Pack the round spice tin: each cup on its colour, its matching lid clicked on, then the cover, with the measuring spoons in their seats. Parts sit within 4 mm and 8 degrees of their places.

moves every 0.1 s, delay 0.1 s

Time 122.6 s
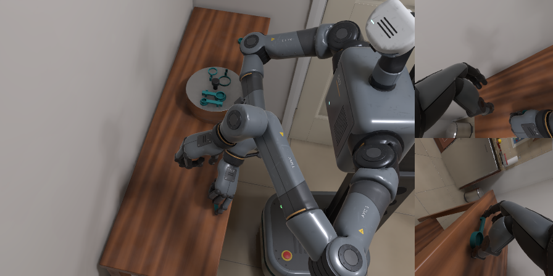C556 R511798397453588497498495400053t516500624i528593625m506544571r487540564e545751512 L499737395500600499600500500047t517485623i526422624m506422624r487459566e569710318

R500497500m500500497r500500497
R501485502500505501500
R501471506500511501500m500500497r500501497e496491500
R501465518500517500500
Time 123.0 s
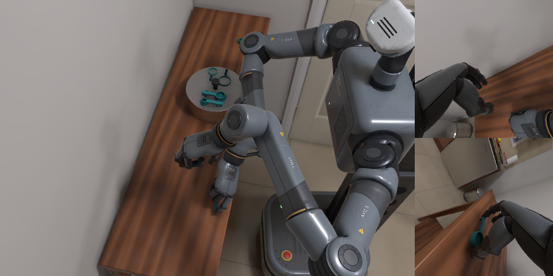C556 R512795397453588498495495400053t516500624i528593625m506544568r487540560e545751512 L499737395500600499600500500047t517485623i526422624m506422624r487459566e569710318

R501467531500521500500
R501476542500523500500m500501498r500501499
R501484549500523500500
R502489551500523500500
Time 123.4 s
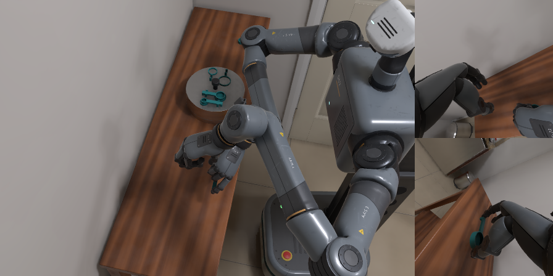C556 R512782410454588511466494406053t516500624i528593625m506544565r487541558e546748517 L499737395500600499600500500047t517485623i526422624m506422624r487459566e569711318

R502490551501524500500m500500499r500501499e512497524
R501490551501524500500e512494523
R501491551501523499500
R501491551501524499500
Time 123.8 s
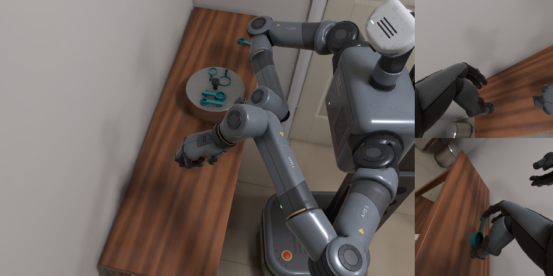C556 R513777432460588526436494423053t516500624i528593625m506545564r486542557e552747529 L499737395500600499600500500047t517485623i526422624m506422624r487459566e569711318

R501491551501524500500
R500491551501523500500
R500490552501523500500e521509517
R501491552500524500500e526529508
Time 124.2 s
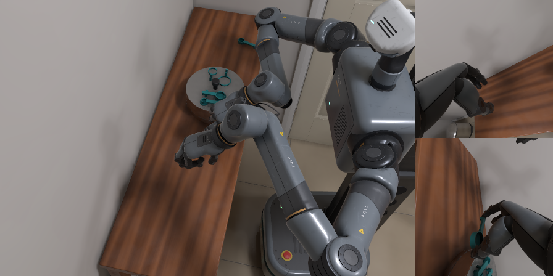C556 R513773455472588538414494450053t516500624i528593625m506545564r486543557e559746538 L499737395500600499600500500047t517485623i526422624m506422624r487459566e569711318

R501492553500524499500e527535503
R501491553501524499500e523523504
R501491552502524500500e517506509
R499492552501524500500t503512501e514484519
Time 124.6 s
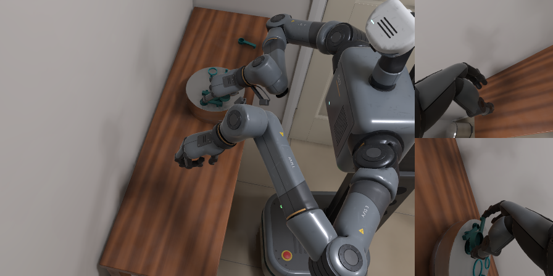C556 R514768478487589544402494483053t516500624i528593625m506545564r486543557e571757542 L499736395500600499600500500047t517485623i526422624m506422624r487459566e569710318

R499494551501523500500e514465527
R500501546501523500500e513461525
R501511538500521500500e512472516
R500521522500514500500e508491507
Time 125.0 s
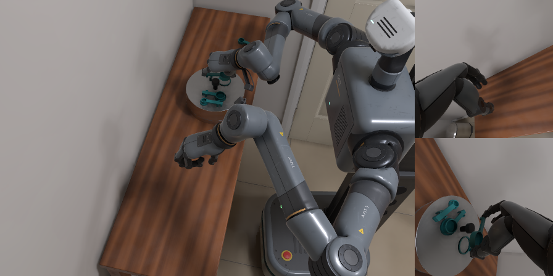C556 R514766499503588547402494518053t517500624i528593625m506545564r486543557e577745551 L499737395500600499600500500047t517485623i526422624m506422624r487459566e569710318

R499525507501506500500
R499517500501502500500
hold
hold
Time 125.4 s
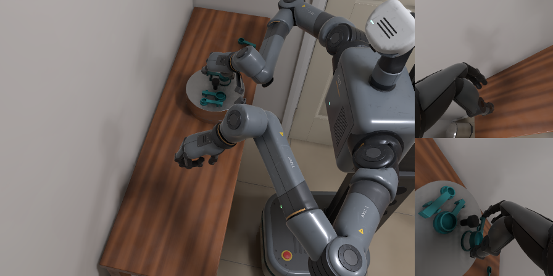C556 R514775505510588546405494531053t518500624i528593625m506545564r486543557e579744553 L499737395500600499600500500047t517485623i526422624m506422624r487459566e569711318

Rt500512501
R501500500
R501504501500499500500
R501507502500498500500
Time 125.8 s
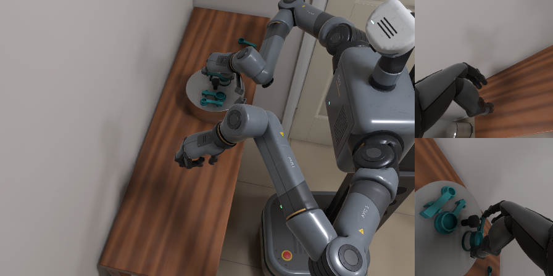C556 R515775505510588547405494531053t517500624i528594625m506545564r486543557e579744553 L499737395500600499600500500047t517485623i526422624m506422624r487459566e569711318

R501505502
R501503501
R500503500
R500505500
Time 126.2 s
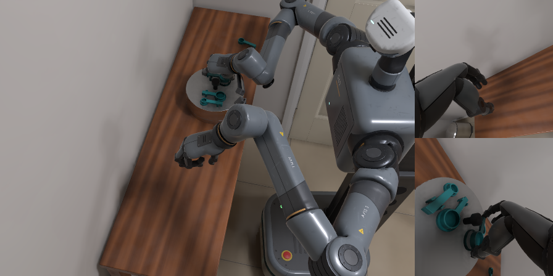C556 R515777506509588547405494529053t516500624i528594625m506545564r486543557e581744554 L499737395500600499600500500047t517485623i526422624m506422624r487459566e569711318

R500506500
R500505500
R500504500
Rt503511501
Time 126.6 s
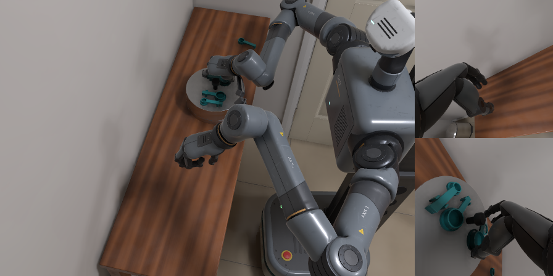C556 R515779505509588547405494529053t516500624i528594625m506545564r486543557e582745554 L499737395500600499600500500047t517485623i526422624m506422624r487459566e569711318

hold
hold
R500501500
R500501499
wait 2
R500493500497500500500
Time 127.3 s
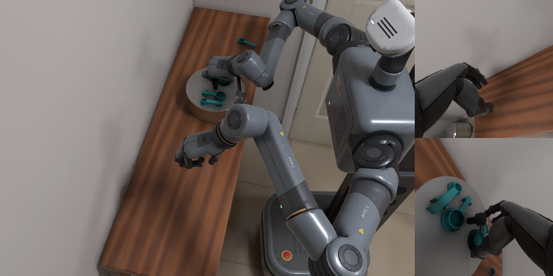C556 R515779505509588547405494529053t516500624i528594625m506545564r486543557e581745553 L499737395500600499600500500047t517485623i526422624m506422624r487459566e569711318

R501486501495500501500
R501488501492500502500
R501495502489501502500
R500498502
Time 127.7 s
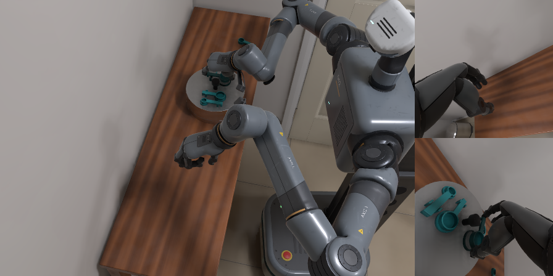C556 R515776505508591540405495530053t517500624i528594625m506545564r486543557e584744555 L499737395500600499600500500047t517485623i526422624m506422624r487459566e569711318

R500499501498500501500
hold
hold
R499504499500501500500
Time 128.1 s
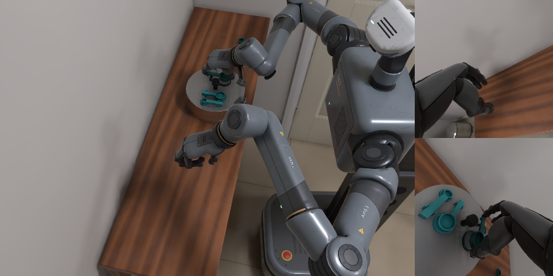C556 R515775505507594534405496531053t517500624i528594625m506545564r486543557e587743556 L499737395500600499600500500047t517485623i526422624m506422624r487459566e569711318

R499507500500502500500
R499506500
R499503500
R500503500
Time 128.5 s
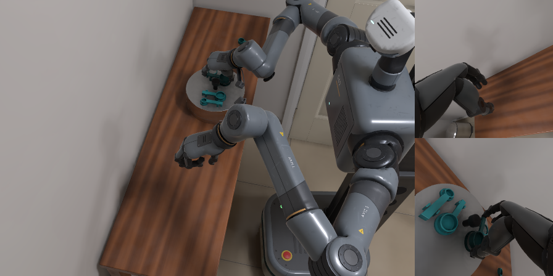C556 R514777505508594534405496532053t517500624i528594625m506545564r486543557e586744556 L499737395500600499600500500047t517485623i526422624m506422624r487459566e569711318

R500505500e501498501
R500506500
R501506500
hold
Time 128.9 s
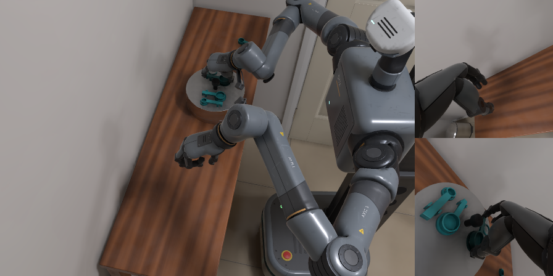C556 R514779505507594534405496532053t517500624i528593625m506545564r486543557e586744556 L499736395500600499600500500047t517485623i526422624m506422624r487459566e569710318

hold
R499502500
hold
hold
R500500501
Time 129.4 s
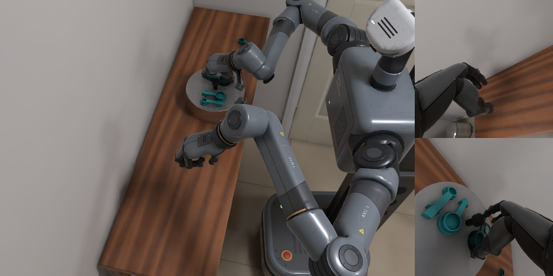C556 R514780505508594534405496532053t516500624i528593625m506545564r486543557e586744556 L499737395500600499600500500047t517485623i526422624m506422624r487459566e569711318

R500499501
R500500501
R500500502
hold
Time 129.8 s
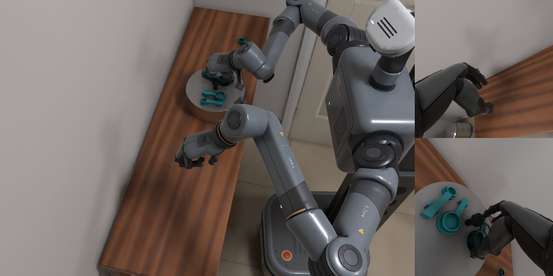C556 R514779506508594534405496532053t517500624i528593625m506545564r486543557e587744556 L499737395500600499600500500047t517485623i526422624m506422624r487459566e569711318

R500502501
hold
hold
R500500500t500509501i499492501
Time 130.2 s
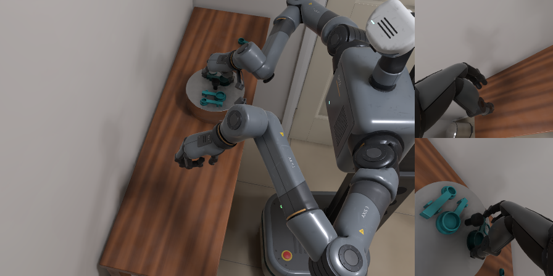C556 R515780506508594534405496532053t517499624i528593625m506545564r486543557e587744556 L499736395500600499600500500047t517485623i526422624m506422624r487459566e569711318

Rt500503500i500497500
R500500500500500500500t500499500i500501500
Rt500499500i500501500
Rt500498500i500502500
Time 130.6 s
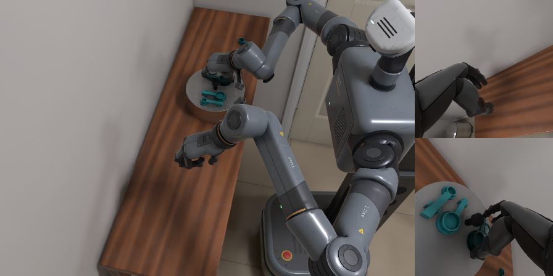C556 R514779506508594534405496532055t516498623i528595625m506545564r486543557e587744556 L499737395500600499600500500047t517485623i526422624m506422624r487459566e569711318

R500497500t500498500i500502500
R500483500t501494500i501505500m500500502r500499502
R501469502499501500500t501491499i501508499m500499506r500499505
R506468512497502501500m500500506r500499505e510517498
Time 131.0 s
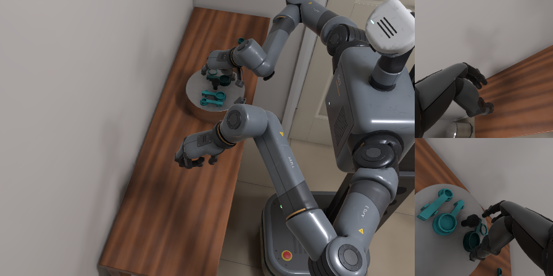C556 R514775506508594533406496533063t517493623i528600625m506544565r487542558e586743556 L499737395500600499600500500047t517485623i526422624m506422624r487459566e569711318

R513476526495504501500t500496499m500500506r500499506e525558486
R520495541494506501500i500501500m500500506r500499505e541582470
R524512550494507501500i500501500r500499504e551577461
R526520552494508501500e553558461
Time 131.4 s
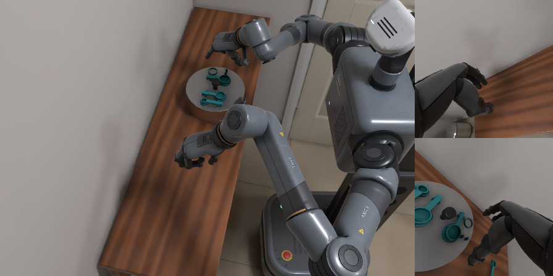C556 R520768518507597524408498538070t517488622i529605624m506544573r487540565e596763550 L499736395500600499600500500047t517485623i526422624m506422624r487459566e569710318

R525521551495508502500r500500501e552536469
R525520550496507502500r500500501e551519478
R525519549495507502500e547509483
R524520549495507503500
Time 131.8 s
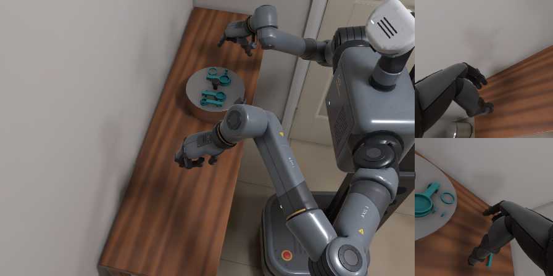C556 R531776539506599514412499548071t517487622i529605624m506544574r487540566e618781536 L499737395500600499600500500047t517485623i526422624m506422624r487459566e569710318

R524520548495506503500
R524519547494506503500
R523518546494506503500
R519517539496505503500
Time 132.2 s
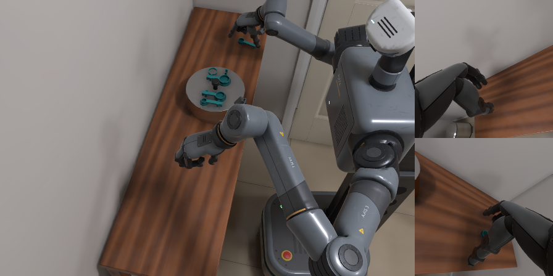C556 R541784560503600504417500556070t517488622i529605624m506544574r487540567e634783529 L499737395500600499600500500047t517485623i526422624m506422624r487459566e569710318

R515515529497504502500
R508508516499503501500
R502502505
R500500500
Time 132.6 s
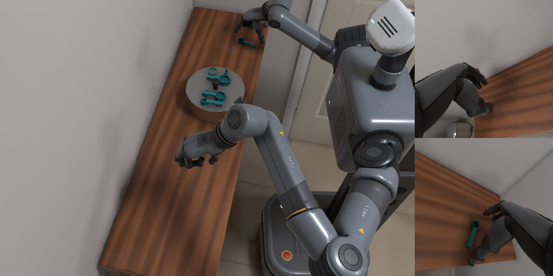C556 R546790570500600500420500560070t517488622i529605624m506544574r487540567e638783525 L499736395500600499600500500047t517485623i526422624m506422624r487459566e569710318

R500500499500500500500
hold
R499501500t500502501i500498501
R496508499500498500500t500504501i500495501
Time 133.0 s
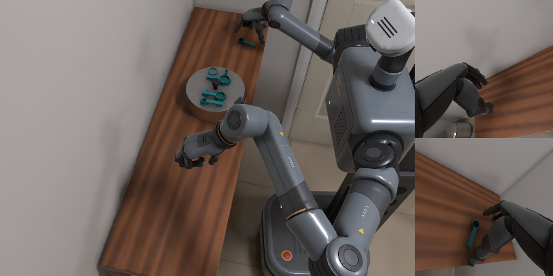C556 R546790570500600500420500560070t517488622i529605624m506544574r487540567e638783525 L499737395500600499600500500047t517485623i526422624m506422624r487459566e569710318

R494515498501497501500
R496518499501498502500t500504501i500495500
R499516499t500508501i500495500
R500511500i500495500
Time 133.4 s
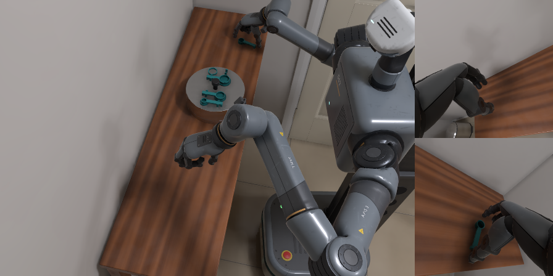C556 R544796570498600500418498558062t517492623i528598625m506544574r487540567e639784523 L499737395500600499600500500047t517485623i526422624m506422624r487459566e569710318

R500506500i499495500
Rt499503500i499495500
Rt499503500i499495500
Ri500495500
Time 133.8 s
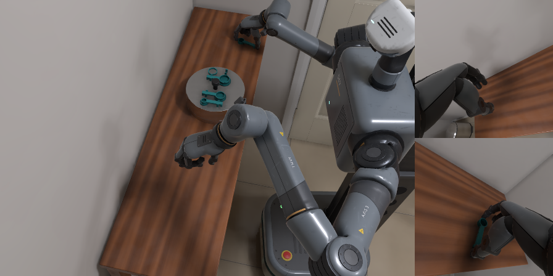C556 R544798569498600501418498558052t517499624i528592625m506544574r487540567e640785521 L499737395500600499600500500047t517485623i526422624m506422624r487459566e569710318

Rt500498500i500499500
Rt501502500i500496500
Rt501508501i500493501m500500498r500500497
Rt500511501i499489501m500500497
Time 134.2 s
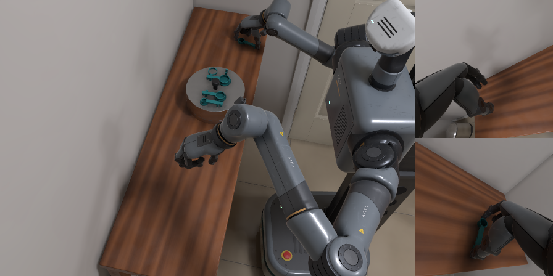C556 R544798569498600500418498558051t517499624i527589625m506544574r487540567e640785521 L499737395500600499600500500047t517485623i526422624m506422624r487459566e569710318

Rm500500497r500500497
Rt500510501i499490500m500500497r500500497
Rt501510501m500500497r500500497
Rm500500497r500500497
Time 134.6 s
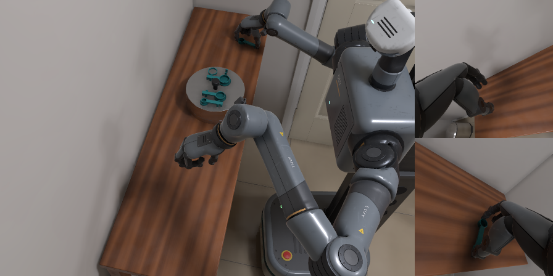C556 R544798569498600501418498558049t516500624i527588625m506544570r487540562e640785521 L499737395500600499600500500047t517485623i526422624m506422624r487459566e569710318

R500497499m500500497r500500497
R499484497501498500500
R496470492501496500500m500500497r500501497
R489465479500495500500
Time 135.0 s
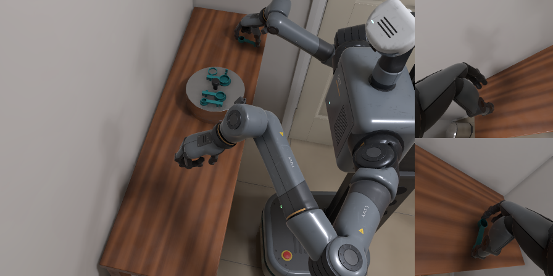C556 R543793569498600501417498556049t516500624i527588625m506544567r487540559e640784522 L499737395500600499600500500047t517485623i526422624m506422624r487459566e569710318

R482468466499495500500
R478476458500494499500t502511501m500501498r500501499
R476482455500493499500
R476485454499494500500
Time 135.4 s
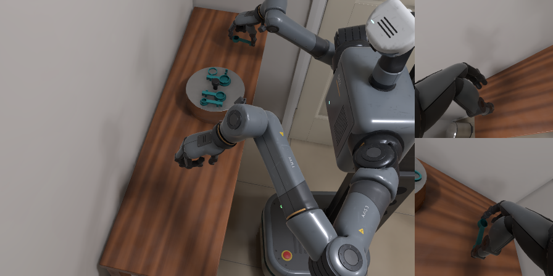C556 R536781553499600501413498549049t516500624i527588625m506545564r487542557e632783528 L499737395500600499600500500047t517485623i526422624m506422624r487459566e569710318

R476486453499494500500
R475486453499493500500
R475486453499493500500e464496512
R475487453499494499500e461495510
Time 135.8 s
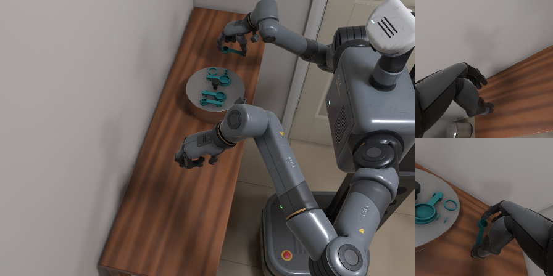C556 R525775533499600501408499540050t516500624i527588625m506545564r487542557e620783532 L499737395500600499600500500047t517485623i526422624m506422624r487459566e569710318

R477491455499494499500 L500500500
R483503467499495500500
R490514480500496500500
R496512492
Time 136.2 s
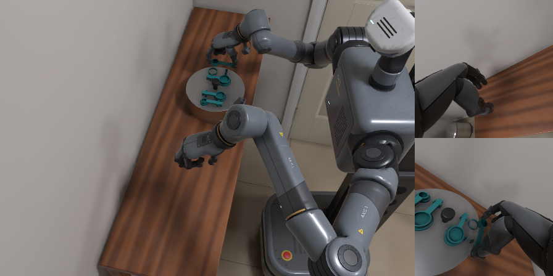C556 R516774516500600500406500533050t516500624i527588625m506545564r487542557e606781535 L498737395500600499600500500047t517485623i526422624m506422624r487459566e569710318

hold
R501501500
hold
hold
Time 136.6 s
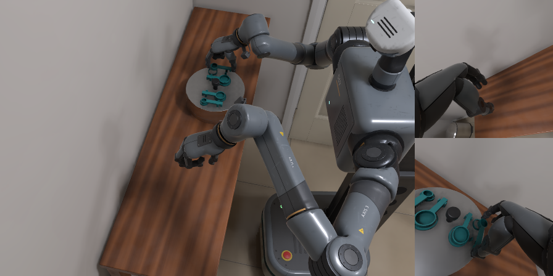C556 R516776515500600500405500532050t516500624i527588625m506545564r487542557e606782534 L499737395500600499600500500047t517485623i526422624m506422624r487459566e569710318

R499500499
R498501499499499500500
R497502499
R497502499500499500500
